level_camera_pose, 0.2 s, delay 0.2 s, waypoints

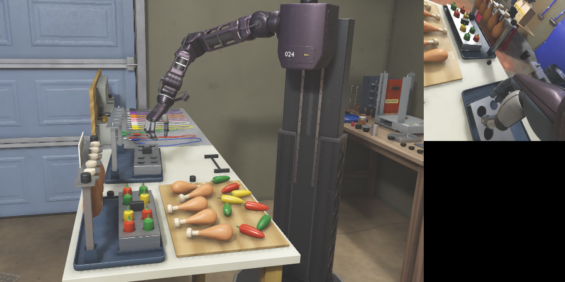R -180 381 1444, 12 99 7, -72 13 -68, 34, tips 13 16 104, 18 63 105, 3 63 105, -10 64 102, -23 65 92. Base. Camera 535, 1 27 96, 100 -2 0
R455595611512599507428513432034t500500500i500500500m500500500r500500500l500500500 B500500500

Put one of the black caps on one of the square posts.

R481609599503600502454503411034t500501500i500499500r500501500
